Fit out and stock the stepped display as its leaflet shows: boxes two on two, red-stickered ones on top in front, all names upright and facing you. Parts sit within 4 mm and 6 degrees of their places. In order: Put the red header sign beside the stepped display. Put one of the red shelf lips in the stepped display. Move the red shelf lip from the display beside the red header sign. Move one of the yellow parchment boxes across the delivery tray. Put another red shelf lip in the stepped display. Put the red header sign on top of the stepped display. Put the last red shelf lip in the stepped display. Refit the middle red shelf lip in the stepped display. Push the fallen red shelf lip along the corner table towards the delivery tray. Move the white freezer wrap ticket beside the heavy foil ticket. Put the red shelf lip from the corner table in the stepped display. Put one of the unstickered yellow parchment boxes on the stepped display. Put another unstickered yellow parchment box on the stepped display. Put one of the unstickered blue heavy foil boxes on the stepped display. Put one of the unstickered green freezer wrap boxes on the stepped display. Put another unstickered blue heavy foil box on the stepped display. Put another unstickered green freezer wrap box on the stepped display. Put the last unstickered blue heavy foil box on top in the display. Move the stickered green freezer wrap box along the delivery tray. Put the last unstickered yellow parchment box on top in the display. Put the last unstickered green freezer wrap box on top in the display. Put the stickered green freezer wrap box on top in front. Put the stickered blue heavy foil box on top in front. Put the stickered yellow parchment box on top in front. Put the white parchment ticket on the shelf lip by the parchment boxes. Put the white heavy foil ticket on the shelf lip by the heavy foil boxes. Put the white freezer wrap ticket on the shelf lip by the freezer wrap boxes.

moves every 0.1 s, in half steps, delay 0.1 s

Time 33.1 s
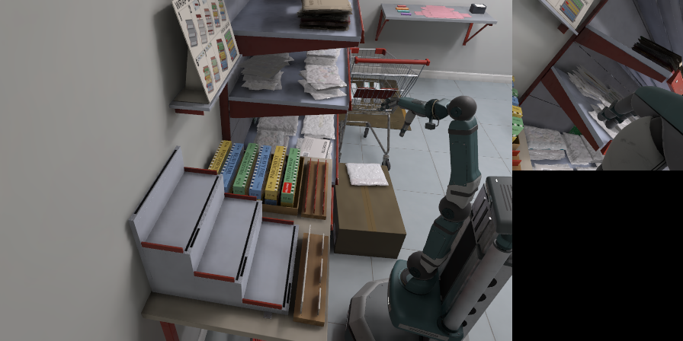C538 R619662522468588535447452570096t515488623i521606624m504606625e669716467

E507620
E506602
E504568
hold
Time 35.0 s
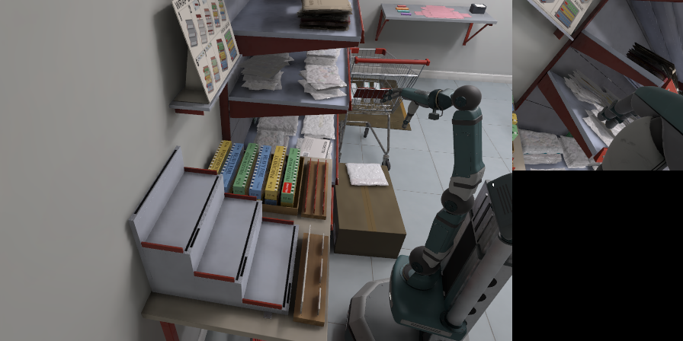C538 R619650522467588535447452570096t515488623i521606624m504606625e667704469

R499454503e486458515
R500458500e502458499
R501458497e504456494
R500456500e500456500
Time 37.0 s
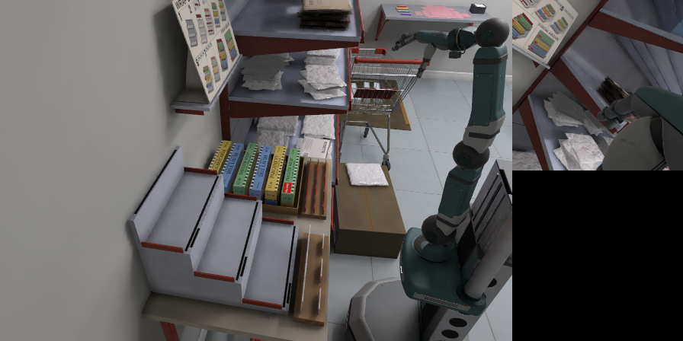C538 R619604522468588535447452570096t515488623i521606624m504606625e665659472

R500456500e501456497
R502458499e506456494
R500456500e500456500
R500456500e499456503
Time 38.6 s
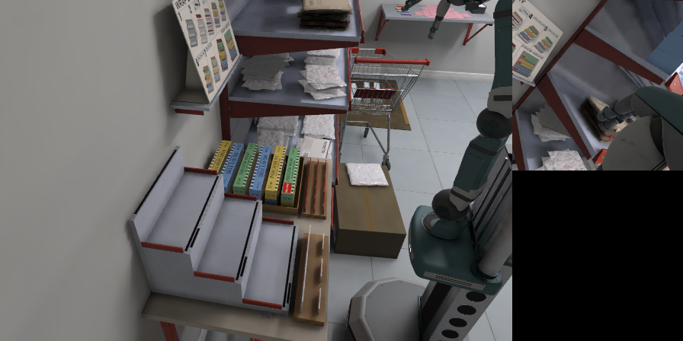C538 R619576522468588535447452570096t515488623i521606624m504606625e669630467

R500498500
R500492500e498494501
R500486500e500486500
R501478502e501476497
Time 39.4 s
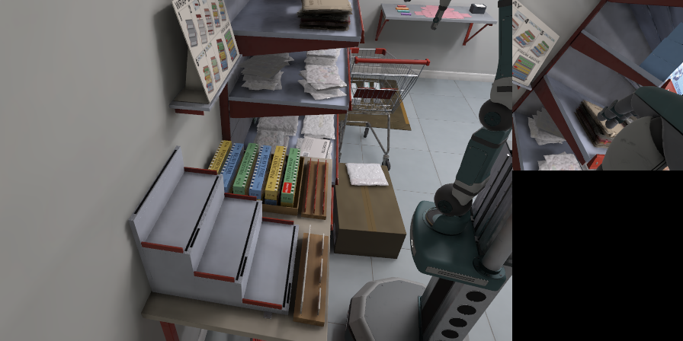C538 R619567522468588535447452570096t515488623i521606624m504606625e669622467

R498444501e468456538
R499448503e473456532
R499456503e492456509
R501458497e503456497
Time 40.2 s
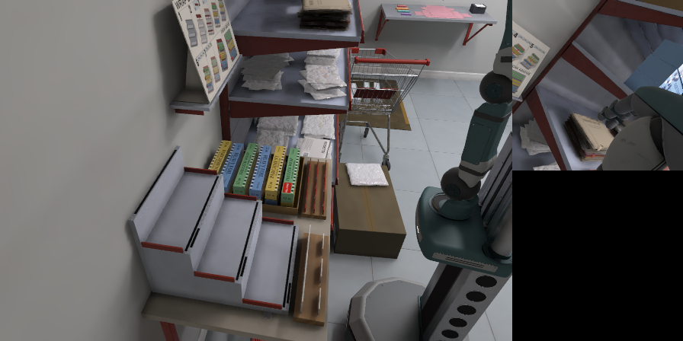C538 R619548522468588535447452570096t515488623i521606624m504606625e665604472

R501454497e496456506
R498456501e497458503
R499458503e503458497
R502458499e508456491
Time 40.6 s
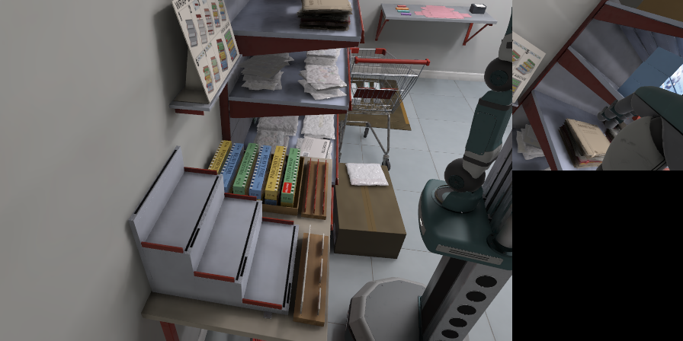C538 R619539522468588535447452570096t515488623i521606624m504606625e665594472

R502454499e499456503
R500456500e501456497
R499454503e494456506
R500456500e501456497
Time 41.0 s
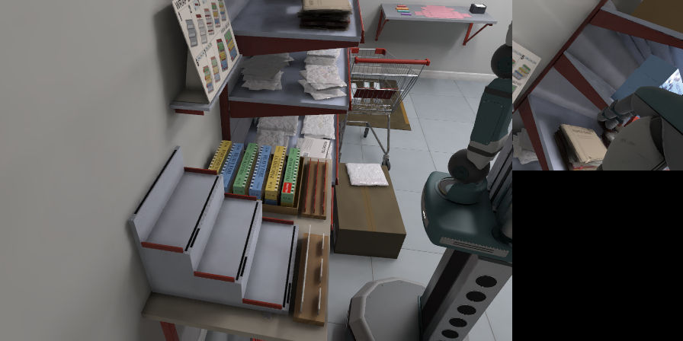C538 R619530522468588535447452570096t515488623i521606624m504606625e665585472

R500454500e497456503
R500458500e504456494
R500456500e499458503
R500458500e504458494
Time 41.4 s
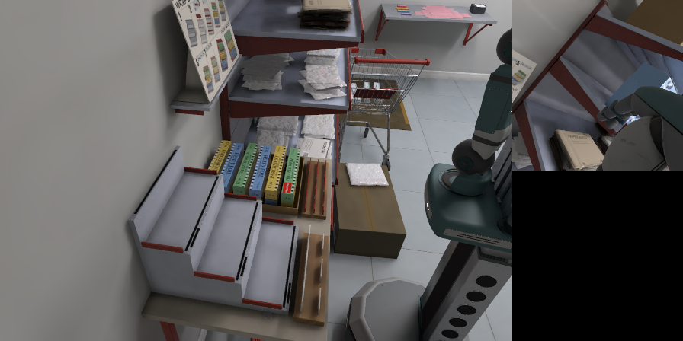C538 R619521522468588535447452570096t515488623i521606624m504606625e665576472

R500456500e503456497
R500456500e504456494
R500454500e496456506
R500456500e499456503
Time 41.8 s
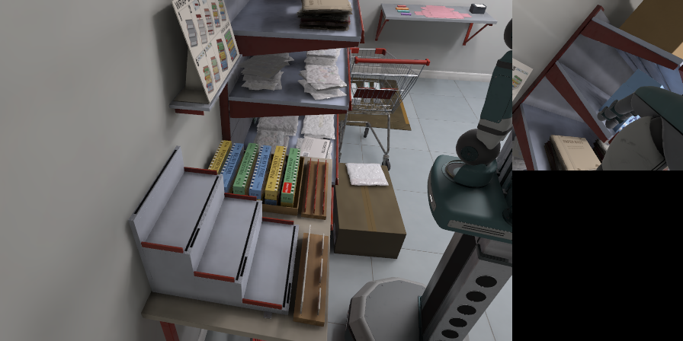C538 R619511522468588535447452570096t515488623i521606624m504606625e665567472

R498456501e499458503
R500456500e501456497
R500456500e501456497
R500456500e498456501
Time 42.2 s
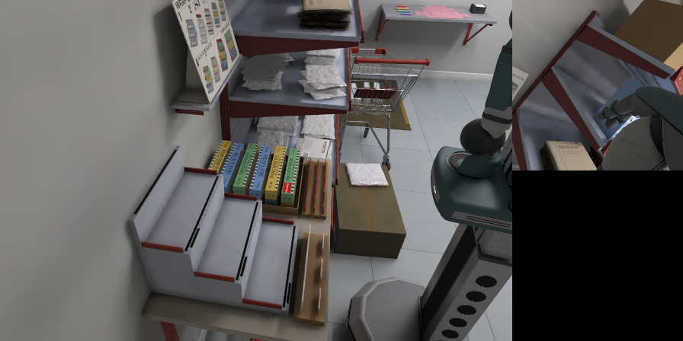C538 R619502522468588535447452570096t515488623i521606624m504606625e665558472

R500456500e503456497
R501460502e512456486
R500466500e522456472
R501470497e525462469
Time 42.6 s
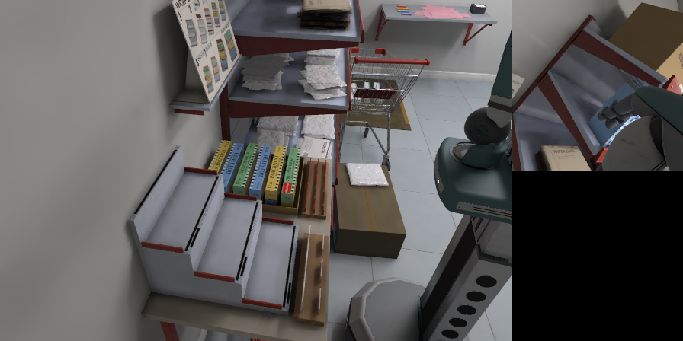C538 R619494522468588535447452570096t515488623i521606624m504606625e667549469

R502478499e515474482
R500488500e504486494
hold
hold
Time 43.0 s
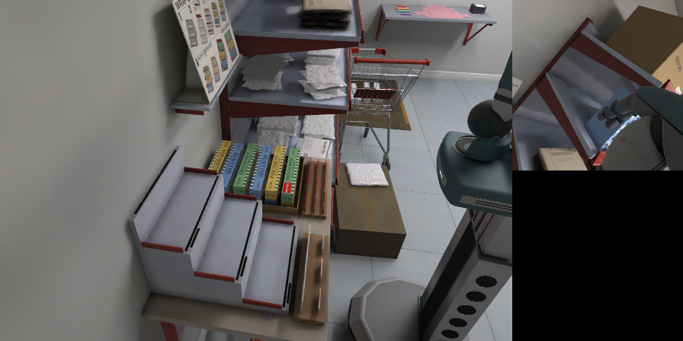C538 R619491522468588535447452570096t515488623i521606624m504606625e669545466

R500498500
hold
hold
B502500502
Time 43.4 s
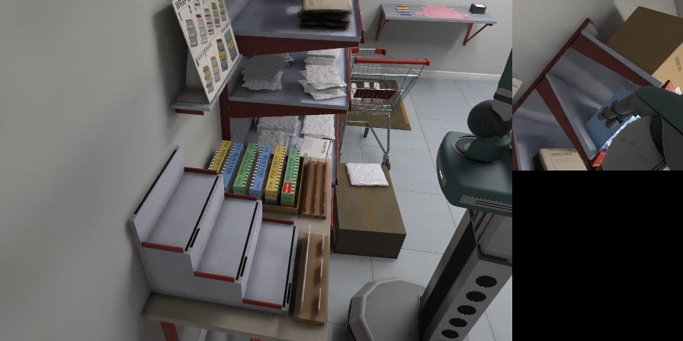C538 R619491522467588535447452570096t515488623i521606624m504606625e669545467

B512500512
B527501526
B538501536
B538501535
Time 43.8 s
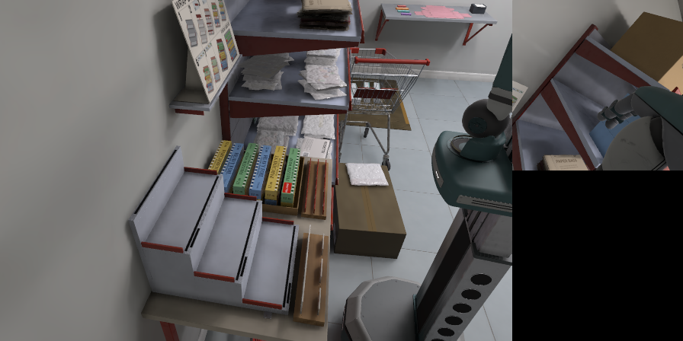C538 R607491520465588533443452567096t515488623i521606624m504606625e660545469

B527501525
B515500512
B515500504
B528500505
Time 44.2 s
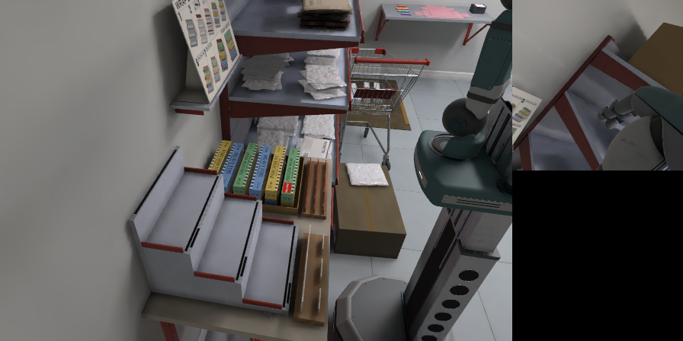C538 R597491519464588532440452564096t515488623i521606624m504606625e651545470

B540500509
B542500509
B534500508
B517500505
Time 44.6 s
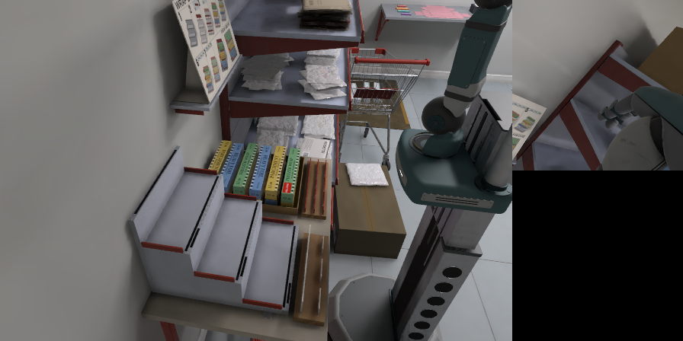C538 R576492521464588530438453563096t515488623i521606624m504606625e636545473

hold
hold
hold
hold
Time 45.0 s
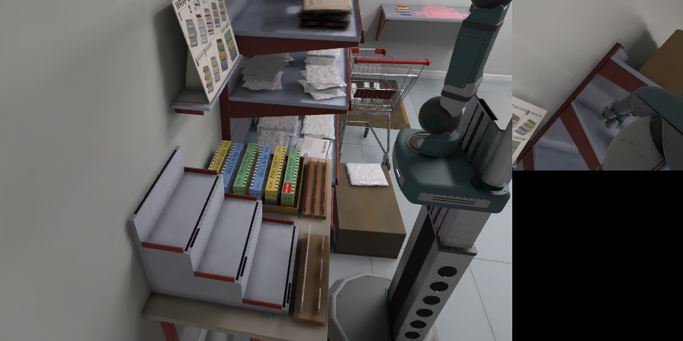C538 R578491521463588531438452562096t515488623i521606624m504606625e635545473

hold
hold
hold
R500500500
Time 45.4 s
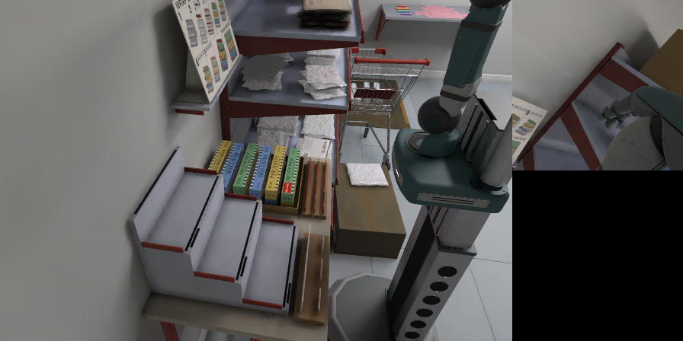C538 R578491521463588531438452563096t515488623i521606624m504606625e635545473

hold
hold
Rm500499500
Ri498500500m500488501
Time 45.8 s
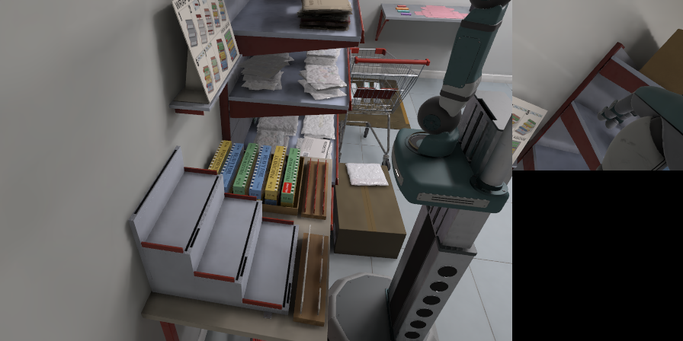C538 R578491521463588531438452563096t515488623i521606624m504606625e635545473

Ri496500500m500457488
Ri495500500m501443464
Rm502458455
Ri498500500m502482467
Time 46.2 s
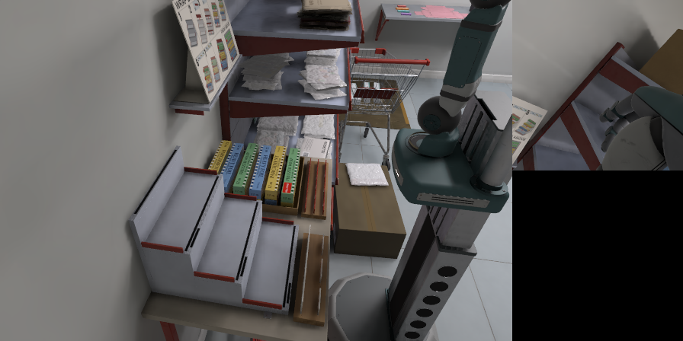C538 R578491521463588531438452563073t515488623i516604624m505548592e635545473

Rm501496486
Rm500498493
hold
R492506501498498498500t500510501i500490501m500500497
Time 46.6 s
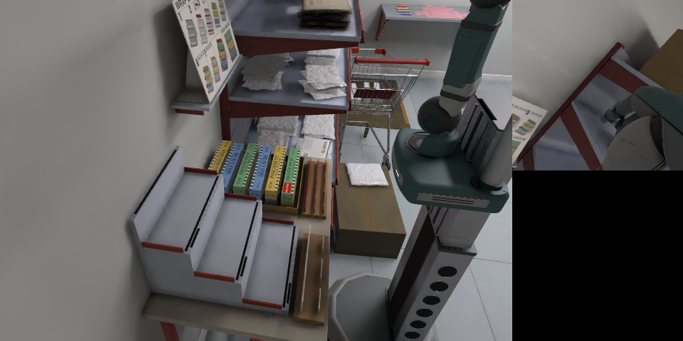C538 R578491521463588531438452563072t515488623i515606624m506543576e635545473

R478518502493496495500t500512501i500489501
R460538501488492492500t500514501i500486501
R445564500484488489500t500512500i500487500
R440584495483488487500t500513500i500487500
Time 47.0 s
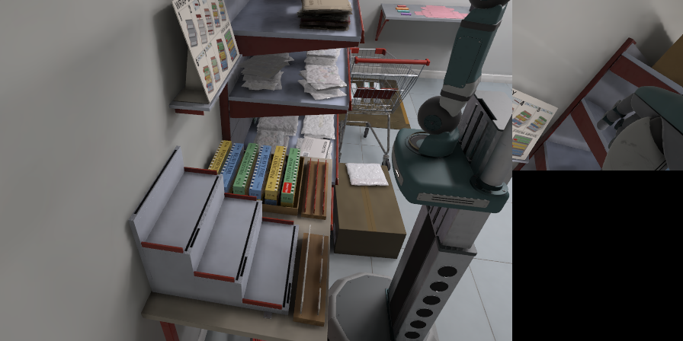C538 R570499521467592522433461563047t515504625i516588625m506544574e636545472

R439594491483488487500t500512500i500488500
R439598487483488487500t500511500i500488500
R438598485483488487500t500510500i500488500
R440600481485488486500t500509500i500488500
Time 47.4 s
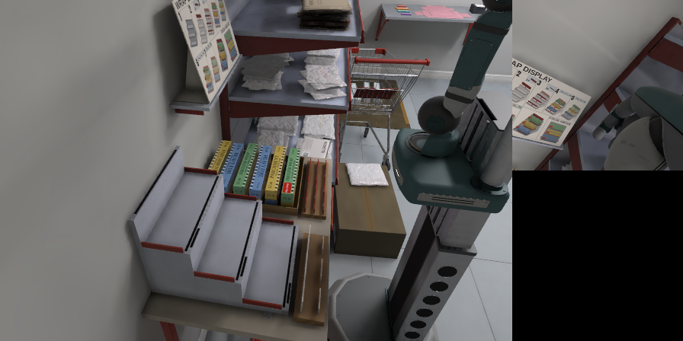C538 R558519518475596508424475560025t515518625i516573625m506544574e642546469

R441598476485488486500t500509500i500495500
R444598472488488488500t500505500
R443600468488488488500t501507498i501491498m500500499
R447600465488490488500t500503500i500498500m500499500
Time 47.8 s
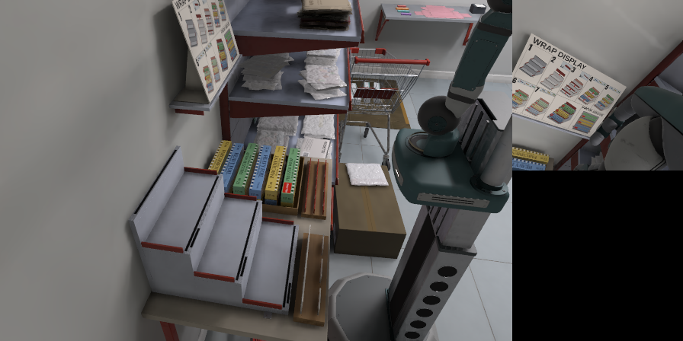C538 R547540513484599498417488555013t516527624i516565625m506544574e645546469

R450598460488490490500t500508498i500492498m500500499
R454598458490490490500t499500501i499503501m500500501
R457600455490490490500t500506499i500494499m500500499
R459600453490490492500t499497501i499504501m500500501
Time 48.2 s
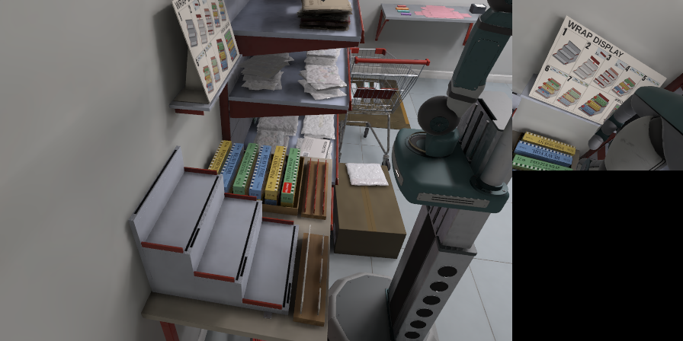C538 R538561505493599489413499550006t515531624i516562625m506543574e645546471

R462600450491492494500t500498501
R466600447493492493500
R470600447493492495500
R474600444493492497500i500501500
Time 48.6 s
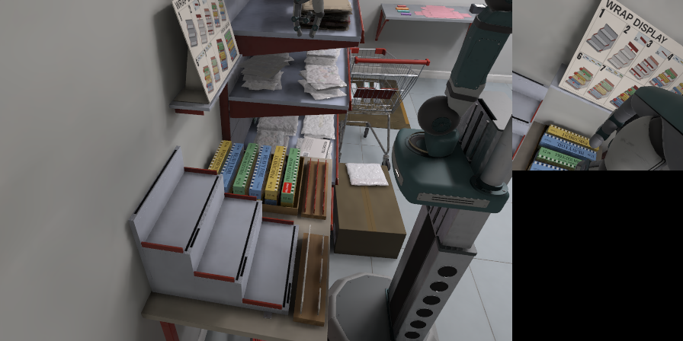C538 R531582495499599484410506544010t515529625i515564625m506544575e644546473

R477600441493492497500
R481600440493492497500
R483600442494492499500
R485600442494492501500
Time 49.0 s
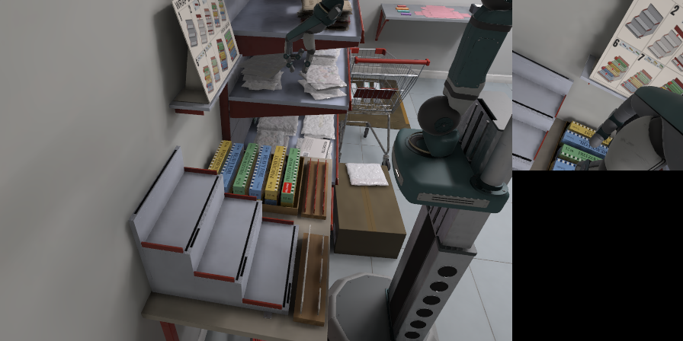C538 R527603483502598480408510539010t515529625i515565625m506544575e642546474

R489598441494494501500
R493600440494494503500
R495602440494494503500
R499600439495494505500
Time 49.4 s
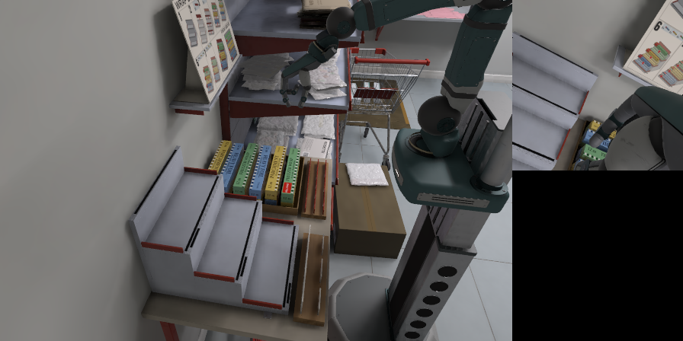C538 R525624471502597476406510534010t515529625i515565625m506544575e637545476

R501600439493494505500
R505600440493494505500
R508602442493494505500
R508602442493494505500
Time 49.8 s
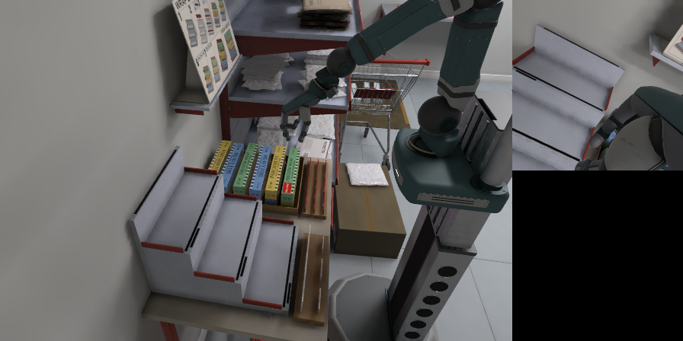C538 R526645459500596472405508529010t515529625i515565625m506544575e629545475

R510602443493494505500
R512602443493494507500
R514602445491494508500
R516602444491494508500
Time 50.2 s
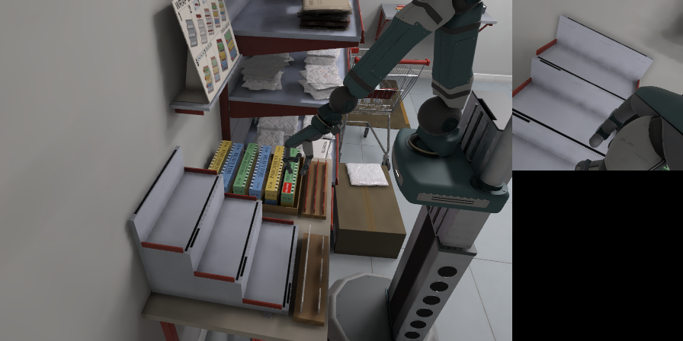C538 R529666448498594467403506524010t515529625i515565625m506544575e613547472

R519602446491494506500
R519604448491494506500
R519604448491494506500
R521606449491494506500
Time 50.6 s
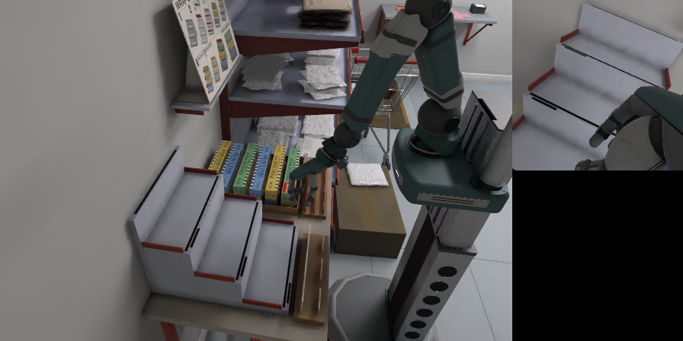C538 R532688437496592462402504519010t515529625i515565625m506544575e591556463

R522606451489494506500
R522604455489494506500
R521604460491494506500
R517592469493496505500
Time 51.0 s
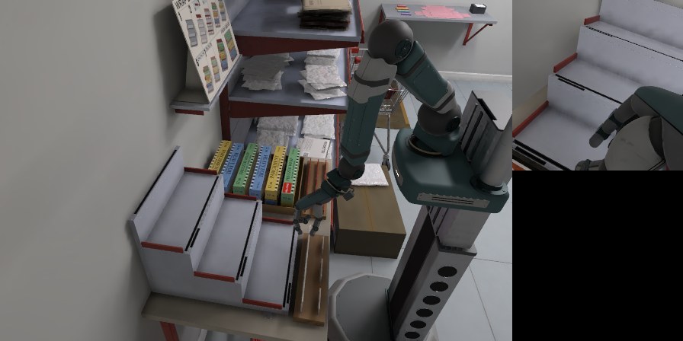C538 R537709428494589456401501515010t515529625i515565625m506544575e572575451

R513574479494498503500
R508548490
R503522495
hold
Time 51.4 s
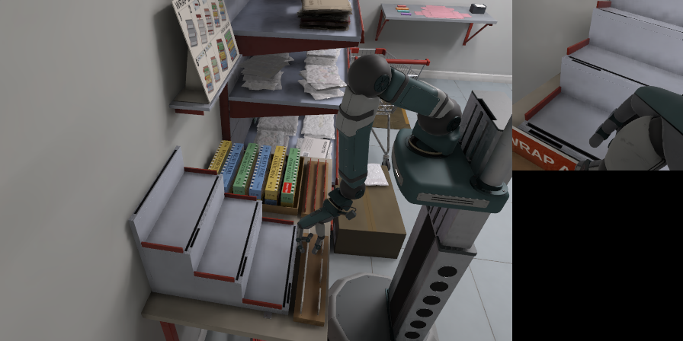C538 R539720425494588453401500514010t515529625i515565625m506544575e565587446

hold
hold
R497514496500500500500
R495528493
R495538493
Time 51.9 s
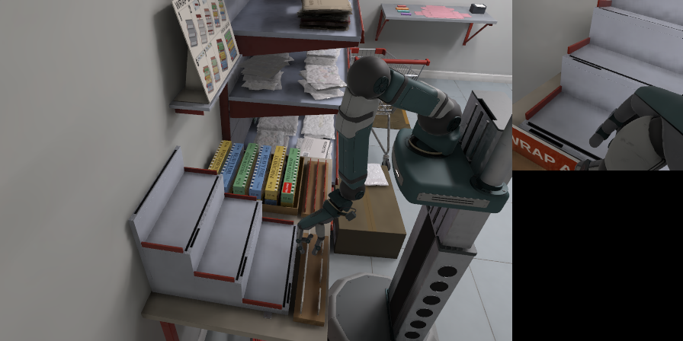C538 R538722424494588453401500514010t515529625i515565625m506544575e563590445

R497540496500500500500
R500536500
R500530502
R500518502
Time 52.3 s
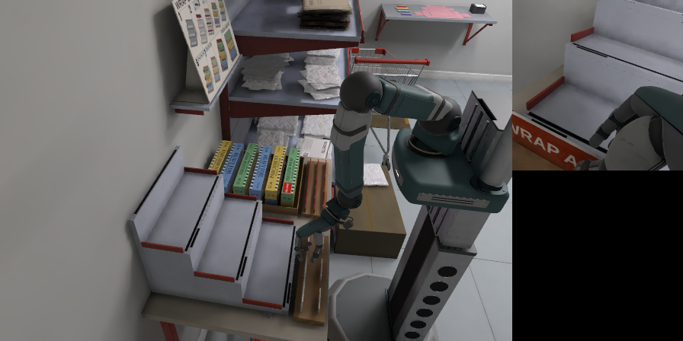C538 R538730423494588453401500514010t515529625i515565625m506544575e560598443

hold
hold
hold
Rt500507499i500496500
hold
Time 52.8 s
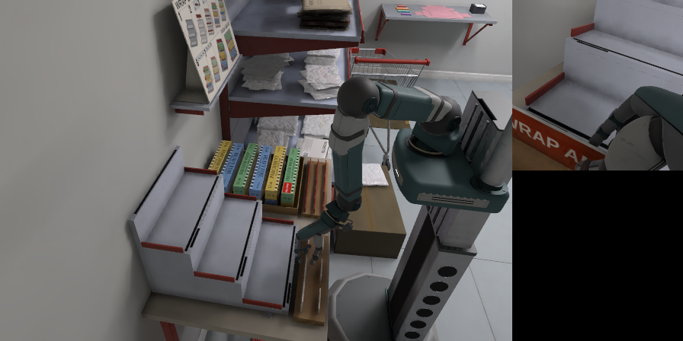C538 R538731424494588453401500514010t515529625i515564625m506544575e560599443

Rt500506500i500495500
Rt500504500i501495500
Rt500503500i501495500
Rt500504500i501495500
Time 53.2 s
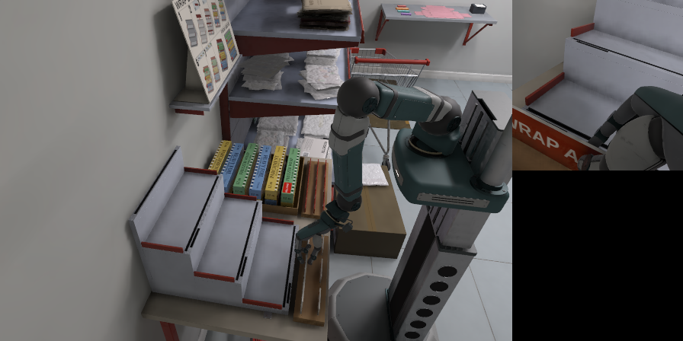C538 R538731424494588453401500514000t515537624i516558625m506543575e560599443

Rt500504500i500495500
Rt500504500i500495500
Rt500502499i500497499m500500499
Rt500506497i501493497m500500497
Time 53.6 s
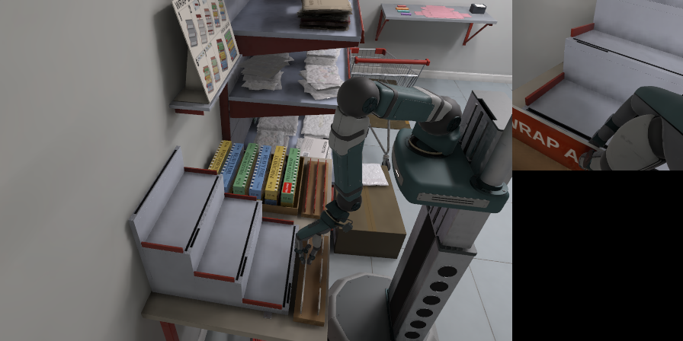C538 R538731424494588453401500514000t515539625i516555627m506543575e560599443

Rt501510496i502490495
Rt501512495i501493496m500500497
R500490500t501512496m500500497
R500472500t501510497m500500497
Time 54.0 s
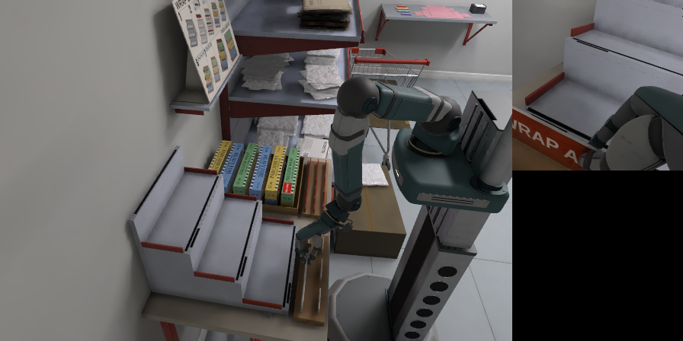C538 R538731424494588453401500514000t516540624i516554625m506544571e560598443

R496450499m500500497
R490430500500500502500
R471418499501500504500i502490496m500500497
R449414499501502506500
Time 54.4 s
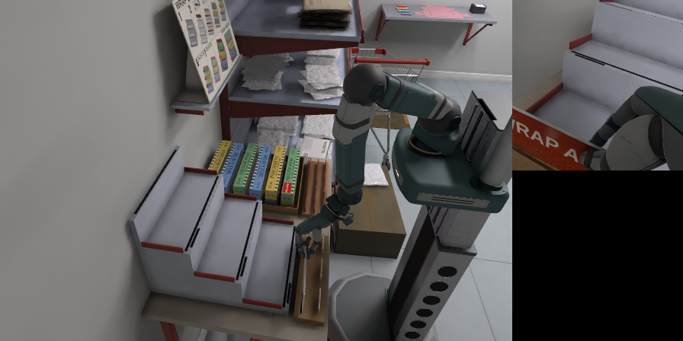C538 R536720424493588453401499514000t515540624i516555625m506544568e566585446

R431416500499504508500t501508497m500500497
R421420502499504508500
R418424505502504510500m500501497
R416424507502504510500
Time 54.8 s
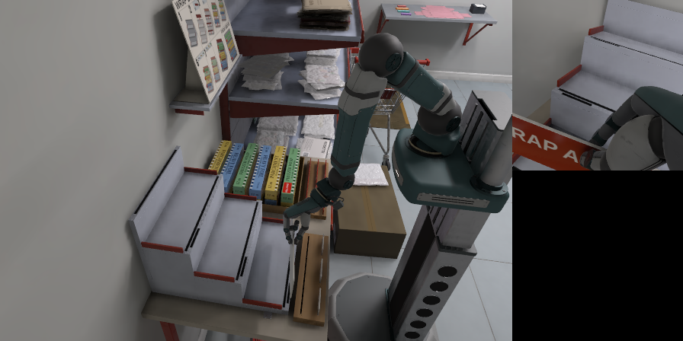C538 R521703424487588454402494516000t515540624i517554625m506544565e573573453

R415426511502504510500
R413426514502504512500
R413428516502504512500
R414428518502506510500
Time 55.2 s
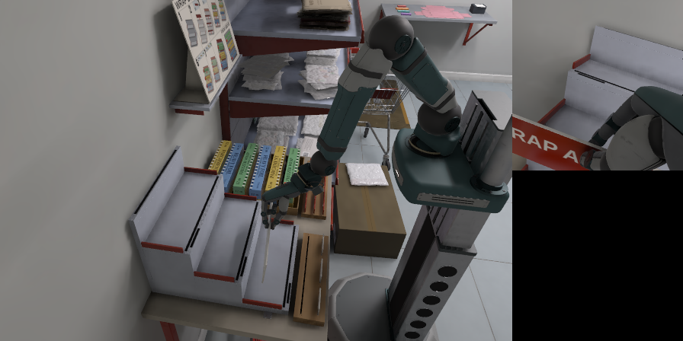C538 R503688426479587455403486519000t515540624i517554625m506545563e578567459

R414428522502506510500
R415430524502506510500
R413430526502506512500
R414432528504504511500
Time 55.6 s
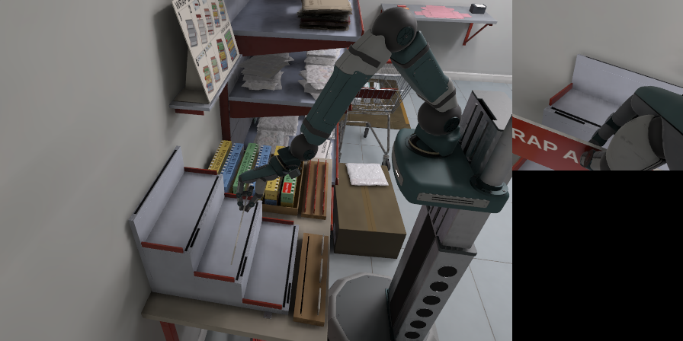C538 R485673430472586457405480522000t515540624i517554625m506545563e579565462

R414434530504504509500
R414434532504506509500
R415436534504506509500
R413436538504506509500
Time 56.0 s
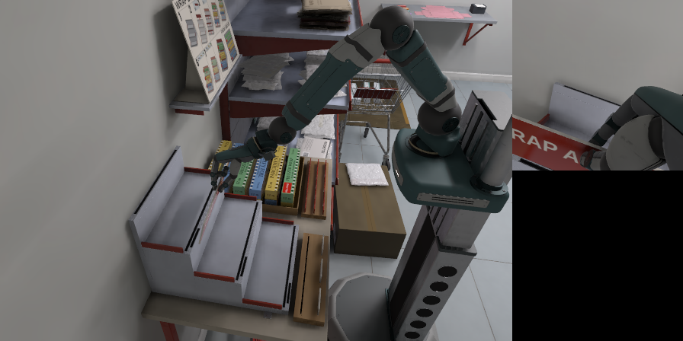C538 R467659435465585461407473525000t515540624i517554625m506545563e577566465

R413438538504506509500
R412442540504506509500
R411452538504504509500
R415466536505504507500
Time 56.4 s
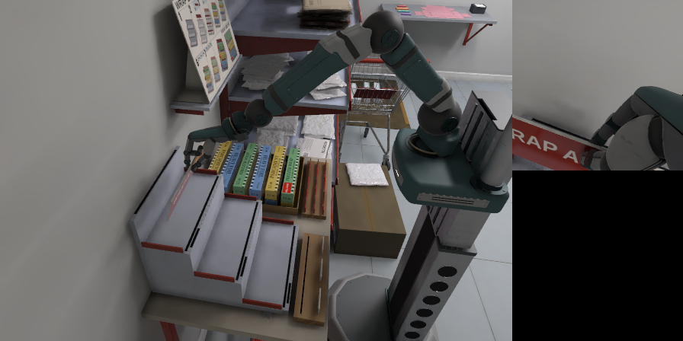C538 R449647443459584464410467527000t515540624i517554625m506545563e572571468

R426482530503504506500
R443494523503502504500
R464502515
hold
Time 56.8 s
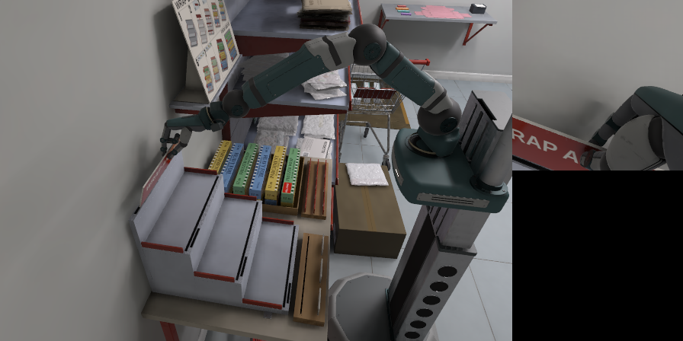C538 R435644448456584468411464528000t515540624i517554625m506545563e565578469

R498500502
hold
hold
R496512501502500502500
